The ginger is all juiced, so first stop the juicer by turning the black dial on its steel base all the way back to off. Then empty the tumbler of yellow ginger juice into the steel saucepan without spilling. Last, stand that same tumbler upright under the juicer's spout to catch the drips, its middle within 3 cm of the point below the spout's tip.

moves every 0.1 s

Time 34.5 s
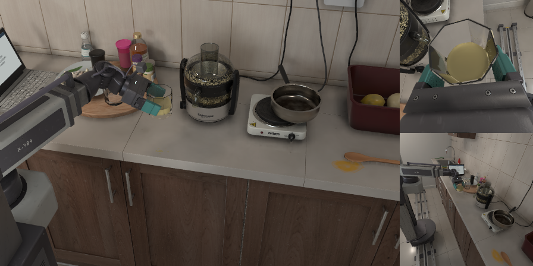C539 R470700526588546491490500401078e415677509

hold
R512499503500498500500
R525499506500497500500
R539500509501495500500
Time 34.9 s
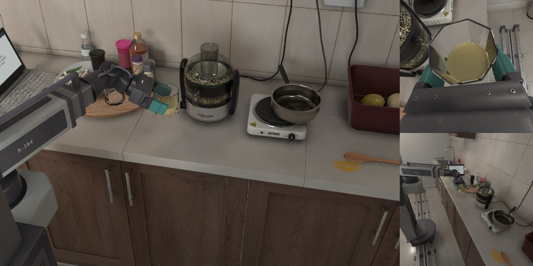C539 R477700528588547494493500400078e419677510

R547500511501493500500
R552499512501493500500
R553499512501493500500
R553499512502493500500
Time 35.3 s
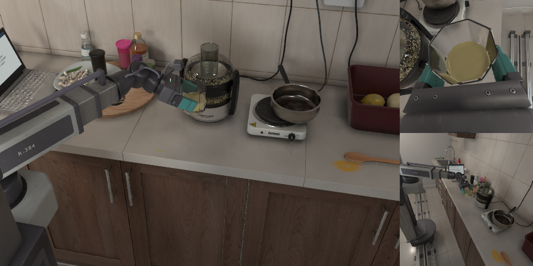C539 R499700533588547503503502400078e437677512

R553499513502494499500
R553499514503495500500
R552499515503495500500
R552499516504495500500
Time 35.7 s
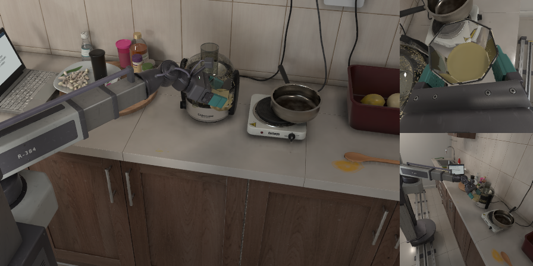C539 R521700539588547512511506401078e457677516

R552499518505495500500
R551499520506496501500
R549499521507497501500
R549499524508497502500
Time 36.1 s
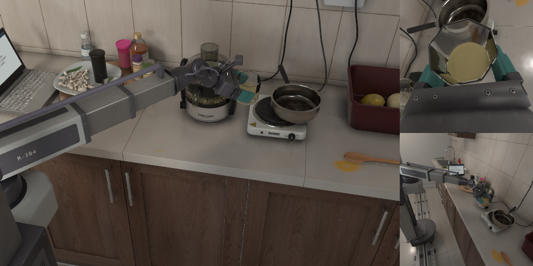C539 R542700547586547521516515402078e478677521

R548499526509498502500
R546499529510499502500
R545499531511500503500
R543499534512501504500
